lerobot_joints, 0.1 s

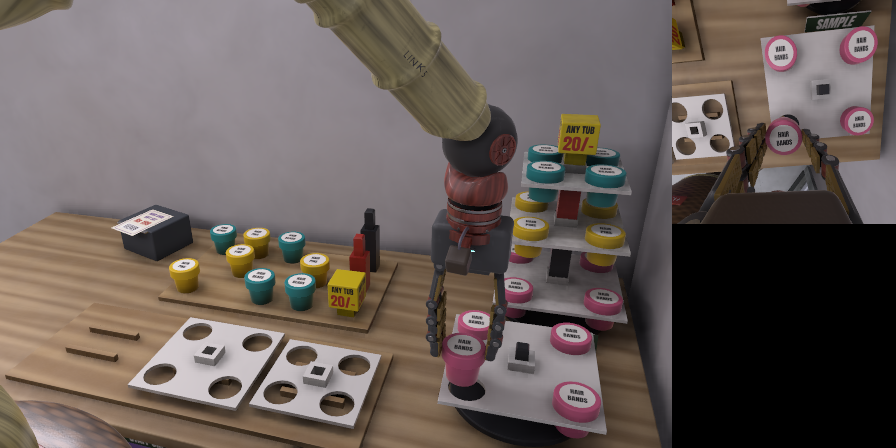R joints 36 17 32 86 1 44 -42, 508 -344 139, 1 0 -100, 10 -99 0, 56. Torso joints 259. Base. Camera -122 -487 618, 80 42 -43, 45 -89 -4
{"j1.pos": 36.0, "j2.pos": 17.4, "j3.pos": 32.2, "j4.pos": 86.2, "j5.pos": 0.6, "j6.pos": 43.8, "j7.pos": -42.3, "grip.pos": 43, "t1.pos": 258.7, "forward.pos": 0.0, "left.pos": 0.0, "turn_left.pos": 0.0}

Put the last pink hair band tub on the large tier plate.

{"j1.pos": 36.9, "j2.pos": 17.8, "j3.pos": 32.1, "j4.pos": 85.8, "j5.pos": 0.1, "j6.pos": 43.7, "j7.pos": -42.8, "grip.pos": 40, "t1.pos": 258.7, "forward.pos": 0.2, "left.pos": 0.2, "turn_left.pos": 0.0}
